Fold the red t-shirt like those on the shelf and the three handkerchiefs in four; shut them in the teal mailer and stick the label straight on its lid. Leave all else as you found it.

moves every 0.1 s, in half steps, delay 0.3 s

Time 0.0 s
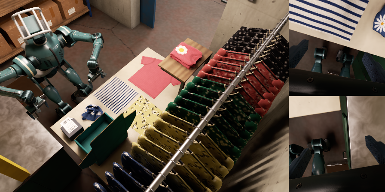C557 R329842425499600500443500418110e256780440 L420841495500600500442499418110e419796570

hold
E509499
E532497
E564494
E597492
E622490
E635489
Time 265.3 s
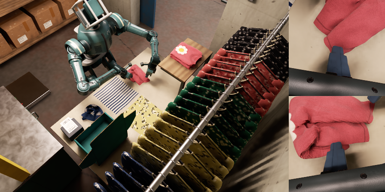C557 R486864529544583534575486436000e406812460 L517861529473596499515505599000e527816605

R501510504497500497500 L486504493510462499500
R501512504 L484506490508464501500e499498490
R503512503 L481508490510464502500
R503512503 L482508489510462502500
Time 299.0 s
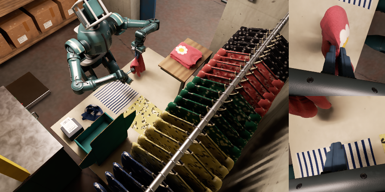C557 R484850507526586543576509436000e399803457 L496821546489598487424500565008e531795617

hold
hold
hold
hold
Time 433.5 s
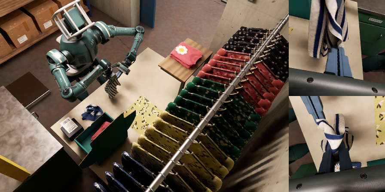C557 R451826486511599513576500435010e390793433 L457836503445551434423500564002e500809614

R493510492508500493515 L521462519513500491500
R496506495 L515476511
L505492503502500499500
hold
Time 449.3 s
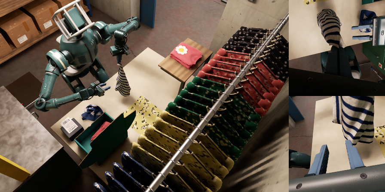C557 R445828479557547567576500435035e341817428 L467776492489598486411484456002e491753566

hold
hold
hold
hold
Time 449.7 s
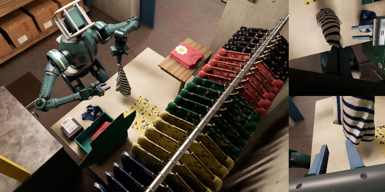C557 R445828479557547567576500435035e341817428 L467776492489598486411484456002e491753566

hold
hold
hold
hold
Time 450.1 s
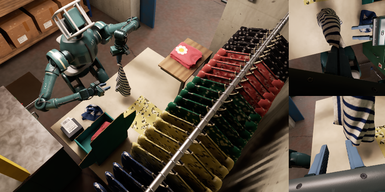C557 R445828479557547567576500435035e341817428 L467776492489598486411484456002e491753566

hold
hold
hold
hold
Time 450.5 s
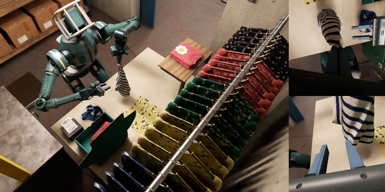C557 R445828479557547567576500435035e341817428 L468776492489598486411484456002e491753566

L499500498500514500500e497496497
L497500497500528500500
L498500494500532500500
L498500494500532500500
L496500495500530500500
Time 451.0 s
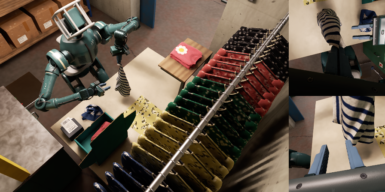C557 R445827479557547567576500435035e341817428 L467776491489598487408484463002e491753565

L496500495500530500500
L498500494500532500500e492494491
L498500494500532500500e489486494
L496500495500532500500
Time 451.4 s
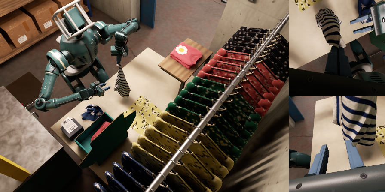C557 R445828479557547567576500435035e341817428 L467776490486598490402484485002e490755561

L496502495500530500500e491492492
L499500496500530500500e488486495
L497498497500532500500
L496500495500532500500
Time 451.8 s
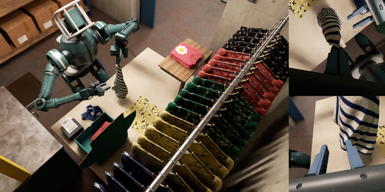C557 R445828479557547567576500435035e341817428 L466776489484598494402484510002e488753560

L498502494500530500500e491494487
L499500496500530500500e486486493
L497498497500530500500
L497500497500518500500
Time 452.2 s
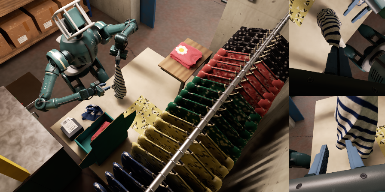C557 R445828479557547567576500435035e341817428 L465776488483598498407484533002e486752557

hold
hold
hold
hold
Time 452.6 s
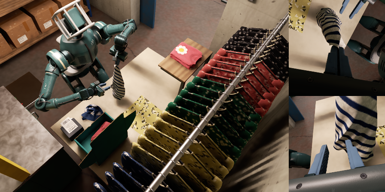C557 R445828478557547567576500435035e341817428 L465776487483598501414484548002e485751556

hold
hold
hold
hold
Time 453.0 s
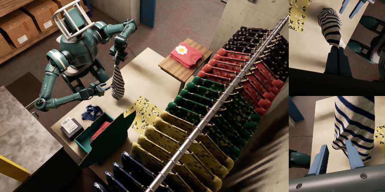C557 R445828479557547567576500435035e341817428 L465776487483598501413484548002e485751556

hold
hold
hold
hold
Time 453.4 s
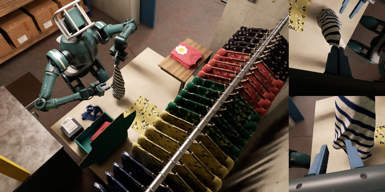C557 R445828479557547567576500435035e341817428 L465776488483598501413484547002e485751556

hold
hold
R501498502 L501500502500488500500
R504496502 L501500502500476500500
R504496502 L501500502500470500500
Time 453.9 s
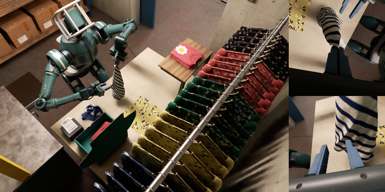C557 R445828479557547567576500435035e341817428 L465776488483598501413484547002e485751556

R504496502 L501500502500468500500e502488514
R503496503 L501498502500470500500
R503496503 L501498502500470500500
R503496503503500500500 L501500502500470500500
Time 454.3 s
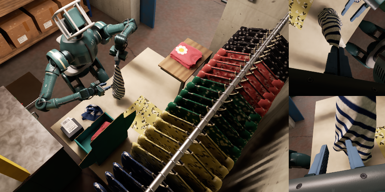C557 R445827479557548567576500435035e343817428 L465776488483598498406484531002e486750559

R503496500 L501500502500470500500
R503496500 L501500502500470500500
R504496502 L501500502500470500500
R503496503 L501500502500470500500
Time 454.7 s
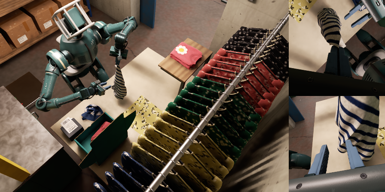C557 R446826479557547567576501435035e343817428 L465776488484598494402484509002e486749561

R503496503 L501500502500472500500e495488512
L501500502500482500500
hold
hold
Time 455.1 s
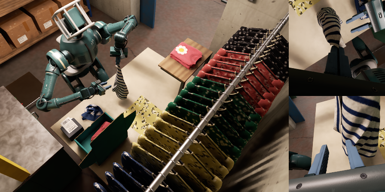C557 R447825480557547568576501435035e344817428 L466776488485598491402484486002e486747564

hold
hold
hold
hold
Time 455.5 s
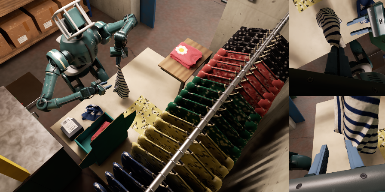C557 R447825480557547568576501435035e344817428 L466776489486598490403484481002e486747565

hold
hold
hold
hold
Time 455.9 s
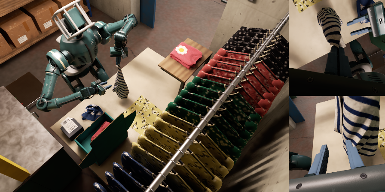C557 R447825480557547568576501435035e344817428 L466776489486598490403484481002e486747565

hold
hold
hold
hold
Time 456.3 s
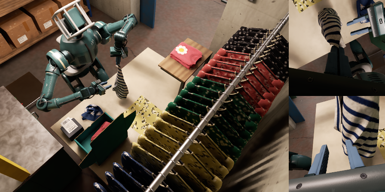C557 R447825480557547568576501435035e344817428 L466776489486598490403484481002e486747565

hold
hold
hold
hold
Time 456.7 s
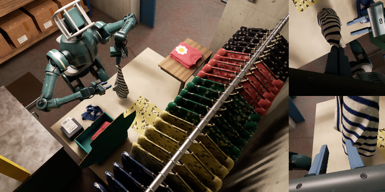C557 R447825480557547568576501435035e344817428 L466776489486598490403484481002e486747565

hold
hold
hold
hold
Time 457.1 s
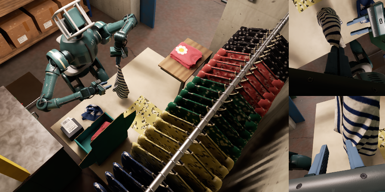C557 R447825480557547568576501435035e344817428 L466776489486598490403484481002e486747565

hold
hold
hold
hold
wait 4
